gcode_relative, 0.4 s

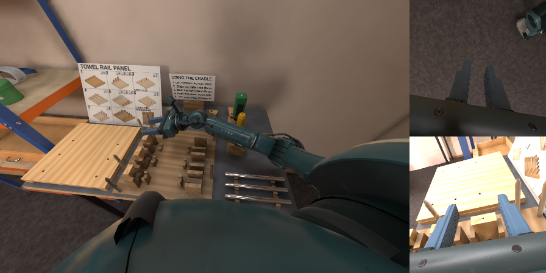R 549 47 149, 42 86 -28, 90 -44 -1, 54. L 288 418 166, -1 1 -100, -71 -70 0, 20. Base. Head -20 48. Camera 103 -27 528, 63 -23 -74, -34 -94 0

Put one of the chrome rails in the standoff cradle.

M100 (base) 2.1 7.2 -0.8
